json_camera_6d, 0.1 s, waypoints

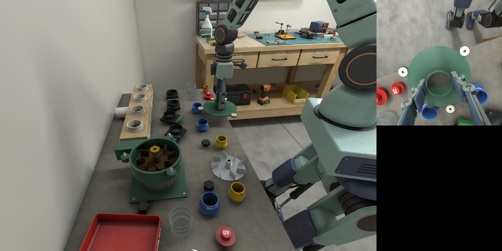R 144 -110 888, 2 83 56, 5 56 -83, 56. Base. Camera 505, -2 -82 -57
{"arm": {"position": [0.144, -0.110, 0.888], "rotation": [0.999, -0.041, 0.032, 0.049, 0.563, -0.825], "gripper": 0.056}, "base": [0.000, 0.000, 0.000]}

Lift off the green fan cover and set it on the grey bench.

{"arm": {"position": [0.147, -0.071, 0.917], "rotation": [0.999, -0.046, 0.030, 0.051, 0.568, -0.822], "gripper": 0.047}, "base": [0.000, 0.000, 0.000]}
